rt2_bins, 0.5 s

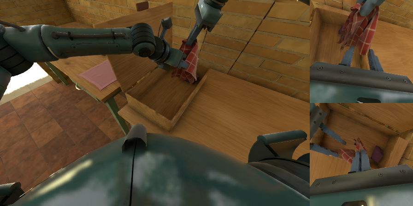R 533 -213 318, 24 24 -94, 96 -20 19, 3. L 475 -170 254, 36 -72 -59, -83 -54 15, 38. Base. Head -8 52. Camera 104 -11 492, 61 -9 -79, -14 -99 0

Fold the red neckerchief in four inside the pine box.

0 128 128 128 128 128 128 255 134 116 118 128 128 128 171 128 128 128 128 128
